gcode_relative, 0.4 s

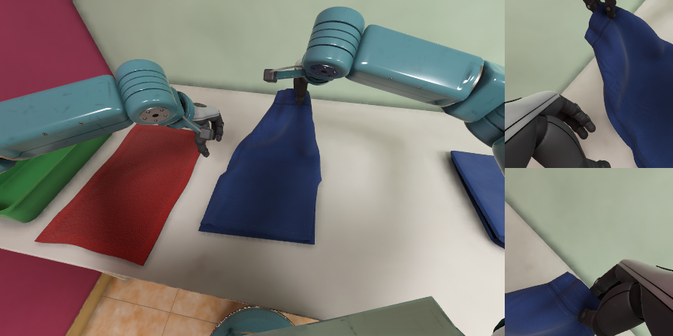R 585 -203 998, 16 -6 -99, 94 -28 17, 0, tips 14 44 122, 21 58 126, 4 58 126. L 537 26 932, 0 0 -100, -87 48 0, 43, tips 15 -18 124, 21 -75 125, 4 -76 125. Base. Head -10 52. Camera 169 -13 1289, 61 -11 -79, -17 -99 0

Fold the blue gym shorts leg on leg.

T1 G91 G1 X35.8 Y-10.7 Z-24.3 A1.3 B2.8 C0.0 S0.0
T2 G91 G1 X0.0 Y0.0 Z0.0 A0.0 B0.0 C0.0 S42.7
